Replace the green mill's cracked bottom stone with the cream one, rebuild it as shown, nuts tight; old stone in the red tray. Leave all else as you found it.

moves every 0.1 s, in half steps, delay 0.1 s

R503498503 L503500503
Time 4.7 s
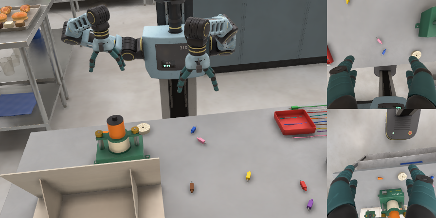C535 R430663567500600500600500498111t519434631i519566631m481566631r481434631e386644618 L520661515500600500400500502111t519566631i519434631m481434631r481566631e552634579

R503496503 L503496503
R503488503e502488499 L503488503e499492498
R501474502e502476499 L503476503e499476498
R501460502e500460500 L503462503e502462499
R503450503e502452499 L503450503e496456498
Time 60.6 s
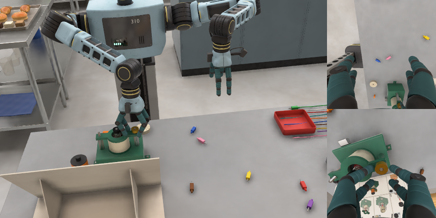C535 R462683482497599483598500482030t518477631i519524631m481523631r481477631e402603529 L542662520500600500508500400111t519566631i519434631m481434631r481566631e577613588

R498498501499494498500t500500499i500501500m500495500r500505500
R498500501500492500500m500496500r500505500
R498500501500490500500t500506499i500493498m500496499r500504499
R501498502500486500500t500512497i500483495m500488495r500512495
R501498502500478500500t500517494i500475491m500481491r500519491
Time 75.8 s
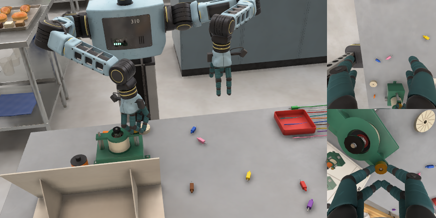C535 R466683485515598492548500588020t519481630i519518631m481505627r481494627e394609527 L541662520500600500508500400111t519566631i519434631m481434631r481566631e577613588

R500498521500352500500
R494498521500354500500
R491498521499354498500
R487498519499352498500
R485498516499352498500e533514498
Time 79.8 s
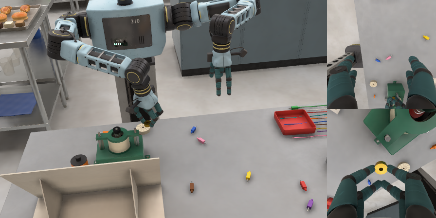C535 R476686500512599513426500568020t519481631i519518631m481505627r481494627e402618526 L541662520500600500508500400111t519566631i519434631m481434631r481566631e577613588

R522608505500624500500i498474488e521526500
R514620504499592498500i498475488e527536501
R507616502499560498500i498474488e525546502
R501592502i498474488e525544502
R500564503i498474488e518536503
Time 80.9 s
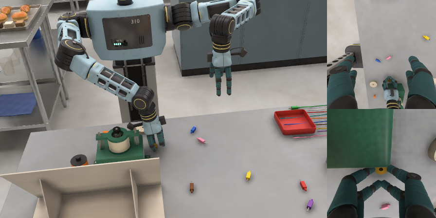C535 R481716501518598501493500600020t519481631i519518631m481505627r481494627e407628526 L542662520500600500508500400111t519566631i519434631m481434631r481566631e577613588

Ri498474488
Rt500512496i498480492m500491496r500509496
Rt500504499i499493498m500497499r500503499
R498498501t500499500i500501500m500501500r500499500
Rt500497500i500503500m500503500r500497500
Rt500495500i500504500m500505500r500495500
Rt500483500i500517499m500522503r500479503
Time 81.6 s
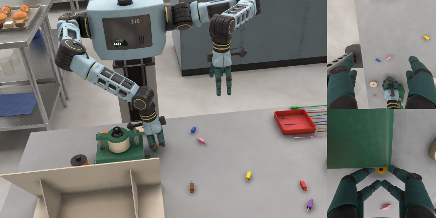C535 R481716501517598501494500600026t519478631i519521631m481507627r481491627e407628526 L542662520500600500508500400111t519566631i519434631m481434631r481566631e577613588

Rt500474500i500526499m500535504r500466504
Rt500481500i500521500m500531503r500470503
Rm500520501r500480501
Ri500505500m500510500
hold
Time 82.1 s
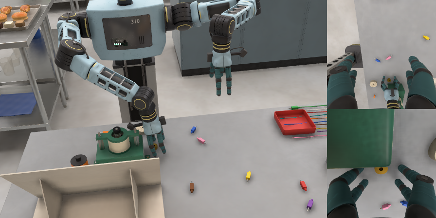C535 R481716501518598501494500600074t519454631i519544631m481541632r481459632e407628526 L542662520500600500508500400111t519566631i519434631m481434631r481566631e577613588

hold
Rr500498500
hold
R497496503
R498486504
R497468503
R496436501
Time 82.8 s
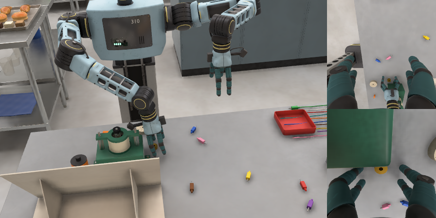C535 R481715501518598501494500600076t519454631i519546631m481545632r481454632e407628526 L542662520500600500508500400111t519566631i519434631m481434631r481566631e577613588

R492404499
R486382496500498503500
R478372493
R464370486500498506500
R451374479501500507500
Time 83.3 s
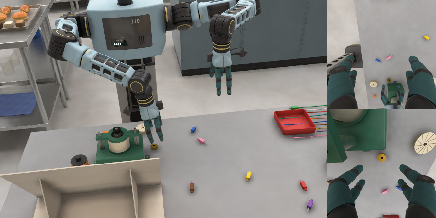C535 R479696500517599501493500600076t519454631i519546631m481545632r481454632e402617526 L542662520500600500508500400111t519566631i519434631m481434631r481566631e577613588

R430388470501498510500
R414406463500498513500
R396434455500496516500
R386464450500496518500
R390502451500498518500
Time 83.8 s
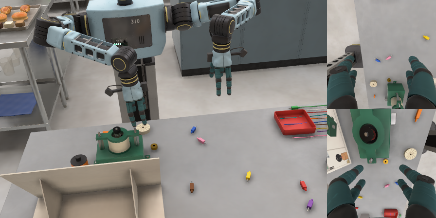C535 R464673493510600500492501600076t519454631i519546631m481545632r481454632e391606528 L542662520500600500508500400111t519566631i519434631m481434631r481566631e577613588

R405534460500498516500
R438560474
R470574489500500506500e499526493
R489566499
R497548503498500501500
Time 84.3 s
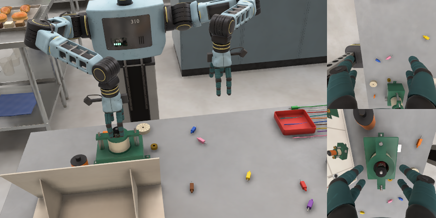C535 R447680485501600501491499600076t519454631i519546631m481545632r481454632e385608528 L541662520500600500508500400111t519566631i519434631m481434631r481566631e577613588

R497526503
hold
hold
hold
hold
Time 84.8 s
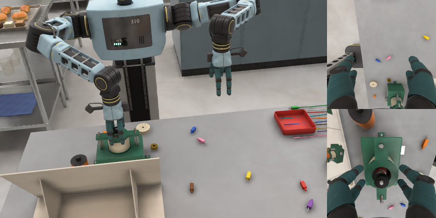C535 R447687485500600500491500600076t519454631i519546631m481545632r481454632e386611527 L541662520500600500508500400111t519566631i519434631m481434631r481566631e577613588

Rt500512500i500489500m500489500r500511500
hold
Rt500510500i500489500m500490500r500511500
Rt500502500i500496500m500497500r500502500
Rt500508499i500487498m500487498r500511498
Rt500514498i500477496m500477496r500520497
R498492501t500515498i500477496m500476496r500522496
R498478501m500478496
R498456501
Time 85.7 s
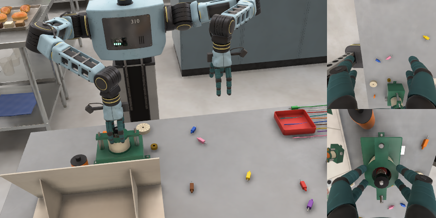C535 R447686485500600500491500600060t519462631i519539631m481538631r481462631e385610527 L542662520500600500508500400111t519566631i519434631m481434631r481566631e577613588

R497438503r500521497
R481430506
R454432510
R421450515
R392476518
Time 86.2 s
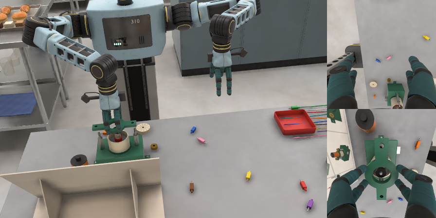C535 R444675486500600500491500600060t519462631i519539631m481538631r481462631e382605529 L542662520500600500508500400111t519566631i519434631m481434631r481566631e577613588

R378504520
R373528521
R378548520e412518538
R385564519e422524538
R395578518
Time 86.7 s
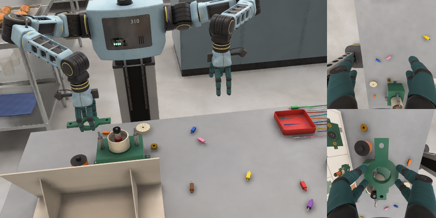C535 R420676489501600500491501600060t519462631i519539631m481538631r481462631e361605537 L541662520500600500508500400111t519566631i519434631m481434631r481566631e577613588

R406590516
R424604515
R439612512e471556509
R455616509e484558500
R471614506
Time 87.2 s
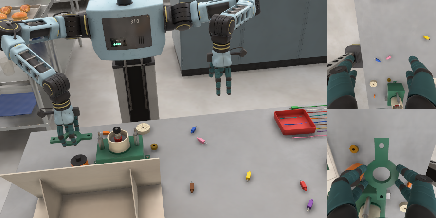C535 R401697492501600500490500600060t519462631i519539631m481538631r481462631e349614542 L541662520500600500508500400111t519566631i519434631m481434631r481566631e577613588

R485598504
R495574504
R500544503e508530491
R500520503
hold
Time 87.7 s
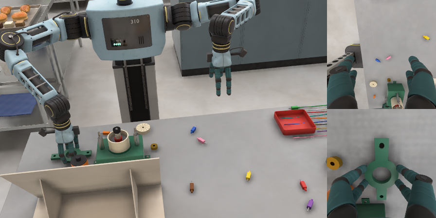C535 R397717493500600501491499600060t519462631i519539631m481538631r481462631e350624540 L541662520500600500508500400111t519566631i519434631m481434631r481566631e577612588

hold
R498500501
hold
Rt500507499i500489499m500489499r500511499
Rt500499500i500499500m500499500r500499500
Rt500498500i500502500m500502500r500498500
Rt500496500i500504500m500504500r500496500
Rt500493500i500507500m500507500r500494500
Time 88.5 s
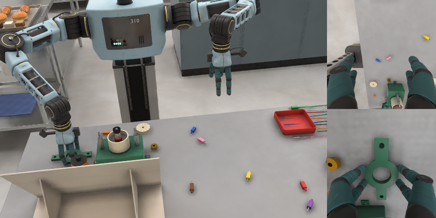C535 R397717493500600500491500600065t519460631i519541631m481541631r481459631e349625541 L541662520500600500508500400111t519566631i519434631m481434631r481566631e577612588

Rr500494500
Rt500497500i500503500m500503500r500496500
hold
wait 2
R500492503
R500480503
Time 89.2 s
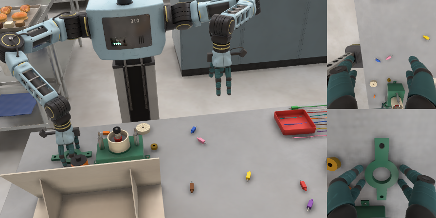C535 R397717493500600500491500600076t519454631i519546631m481546631r481454631e349625541 L541662520500600500508500400111t519566631i519434631m481434631r481566631e577612588

R506454500
R513420500
R531396497
R553384494
R576388491
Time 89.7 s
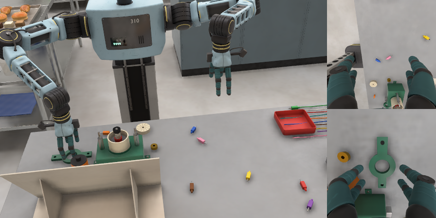C535 R400703492500600500491500600076t519454631i519546631m481546631r481454631e349619542 L541662520500600500508500400111t519566631i519434631m481434631r481566631e577612588

R595396488e560454465
R609408486
R618418484
R625430483
R628442483
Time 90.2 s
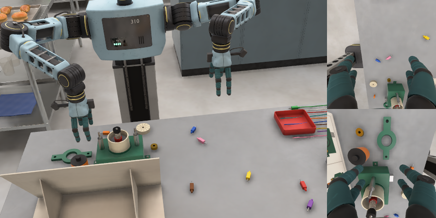C535 R422682489500600500491500600076t519454631i519546631m481546631r481454631e364610533 L541662520500600500508500400111t519566631i519434631m481434631r481566631e577613588

R623460485
R610482488
R582514491
R546544495
R514566498
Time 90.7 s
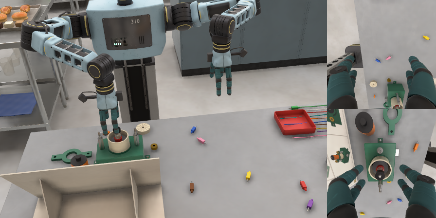C535 R444676486499600501491499600076t519454631i519546631m481546631r481454631e382610528 L542662520500600500508500400111t519566631i519434631m481434631r481566631e577613588

R498576501
R496568501
R497550503
R498530501
hold
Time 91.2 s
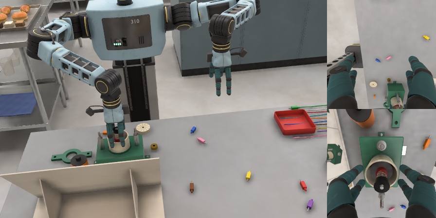C535 R447691485500600500491500600076t519454631i519546631m481546631r481454631e385617526 L541662520500600500508500400111t519566631i519434631m481434631r481566631e577613588

hold
hold
hold
hold
Rt500512500i500488500m500489500r500511500
hold
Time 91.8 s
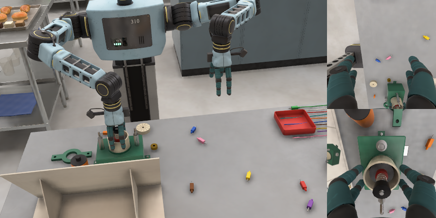C535 R447692485500600500491500600075t519454631i519546631m481546631r481454631e385617526 L542662520500600500508500400111t519566631i519434631m481434631r481566631e577613588

Rt500510500i500489500m500489500r500511500
Rt500503500i500495500m500496500r500503500
Rt499509499i500485499m500486499r500512499
Rt499516497i500475496m500476496r500522496
R497492503t500517497i500473495m500474495r500524495
R497480503r500523496e500486503
R497460503
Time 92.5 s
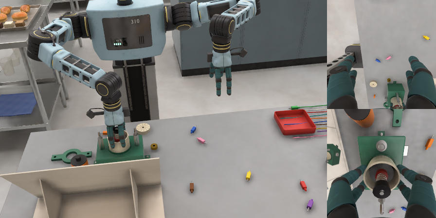C535 R447692485500600500491500600061t519462631i519539631m481539631r481462631e384617526 L542662520500600500508500400111t519566631i519434631m481434631r481566631e577613588

R498442504
R500428503
R498424501
R498422501
R497424503
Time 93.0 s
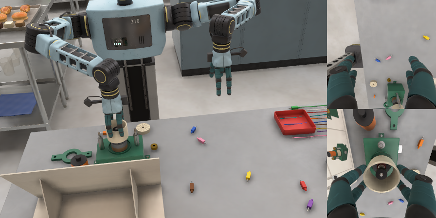C535 R447679485500600500491500600061t519462631i519539631m481539631r481462631e384611527 L542662520500600500508500400111t519566631i519434631m481434631r481566631e577613588

R484434509500506500500
R457452518500514500500
R424476531500524500500
R396498544500534500500
R380516550500540500500e390494544
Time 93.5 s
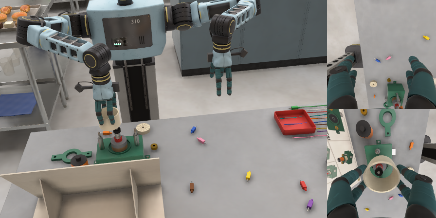C535 R439668488500600499500501600061t519462631i519539631m481539631r481462631e377605530 L542662520500600500508500400111t519566631i519434631m481434631r481566631e577613588

R374528552503542500500e389502552
R374534552503542500500
R375540554503542500500
R377546552501542502500
R379552553501542502500
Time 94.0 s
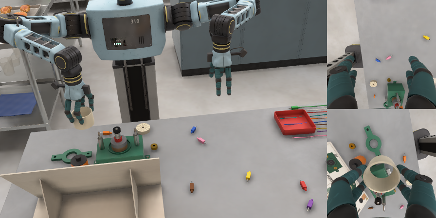C535 R412674499501600499531501595061t519462631i519539631m481539631r481462631e352606542 L541662520500600500508500400111t519566631i519434631m481434631r481566631e577613588

R382560550501540502500
R387568549503538500500
R393578547503536500500
R401588544501534502500
R418598536501530502500e462556561
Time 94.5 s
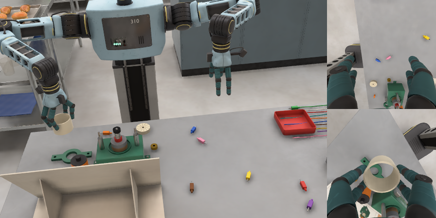C535 R388689509501600499557500582061t519462631i519539631m481539631r481462631e334617560 L541662520500600500508500400111t519566631i519434631m481434631r481566631e577613588

R440604528501522502500e479550534
R460596518501514502500e493534514
R481574511e502516496
R492546506
hold
